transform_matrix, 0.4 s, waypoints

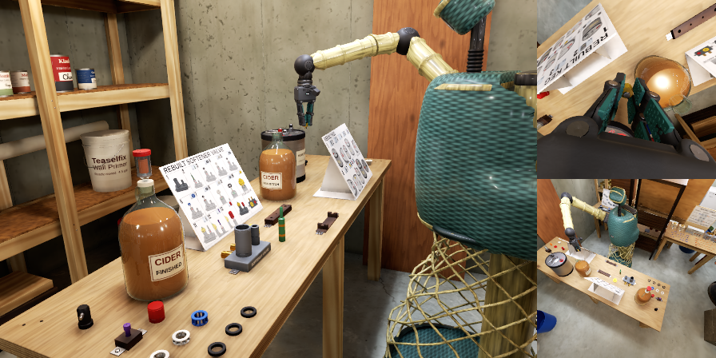R 708 -35 326, 0 0 -100, 52 86 0, 16. Base. Camera -308 1374 564, 64 -72 -27, -76 -65 -4
matrix: -0.855 0.518 -0.002 0.708 0.518 0.855 -0.003 -0.035 0.000 -0.004 -1.000 0.326; gripper: 0.016
base: 0.000 0.000 0.000

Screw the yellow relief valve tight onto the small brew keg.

matrix: -0.994 0.112 -0.003 0.809 0.112 0.994 -0.007 -0.117 0.002 -0.008 -1.000 0.341; gripper: 0.012
